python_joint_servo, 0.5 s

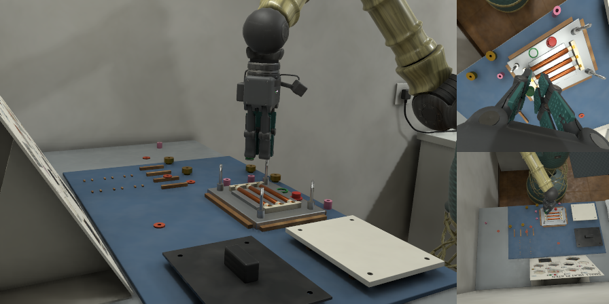R joints 151 20 19 104 -33 -57 -98, 721 -216 112, 0 -1 -100, 81 59 0, 16. Torso joints 422. Base. Camera 1327 525 342, -56 -79 -24, -82 57 3
arm.servo_j([2.630, 0.350, 0.337, 1.815, -0.567, -0.991, -1.715])
arm.gripper.move(0.016)
torso.move(0.422)
base.move(0.000, 0.000, 0.000)

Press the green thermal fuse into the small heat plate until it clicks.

arm.servo_j([2.643, 0.404, 0.424, 1.903, -0.647, -1.006, -1.944])
arm.gripper.move(0.000)
